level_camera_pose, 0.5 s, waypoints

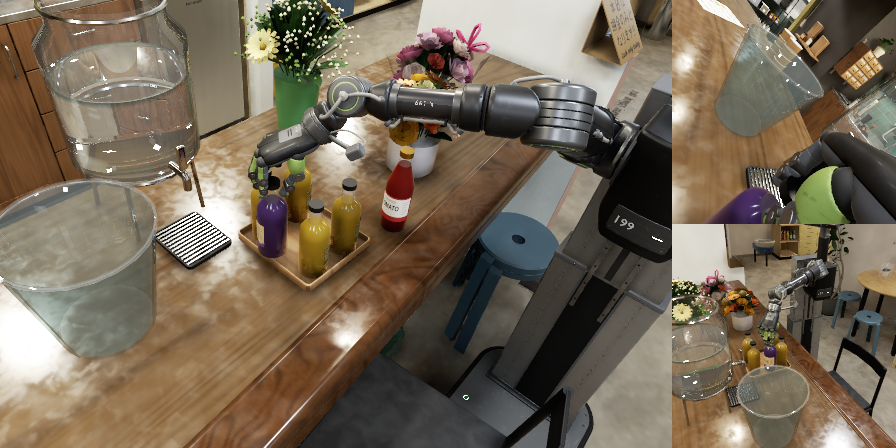R -68 552 681, -10 100 -1, -99 -10 -12, 22, tips 17 32 112, 25 69 114, 4 70 115, -12 48 55, -26 46 50. Camera 744, 5 68 74, 100 -7 0
R483638420490600499401490488022t500500500i500500500m500500500r500500500l500500500

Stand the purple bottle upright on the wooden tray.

R490644428490600499401490488007t504530485i499490498m501481492r500500501
